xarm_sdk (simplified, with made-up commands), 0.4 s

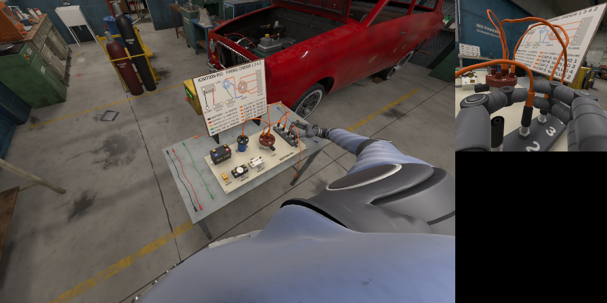R 661 -800 950, 59 80 2, 80 -59 10, 5, tips 0 -16 157, 15 11 160, -15 13 160. Base. Camera 121 -44 1724, 56 -26 -79, -43 -90 -1
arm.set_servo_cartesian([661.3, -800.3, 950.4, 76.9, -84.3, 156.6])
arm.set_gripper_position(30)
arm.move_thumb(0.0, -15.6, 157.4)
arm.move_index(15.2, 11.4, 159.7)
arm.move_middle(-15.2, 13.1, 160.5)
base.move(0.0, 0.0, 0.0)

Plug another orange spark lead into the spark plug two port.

arm.set_servo_cartesian([661.6, -799.2, 940.7, 76.7, -84.4, 156.7])
arm.set_gripper_position(0)
arm.move_thumb(0.0, -0.7, 148.4)
arm.move_index(15.2, -1.0, 152.3)
arm.move_middle(-15.2, -1.7, 152.1)
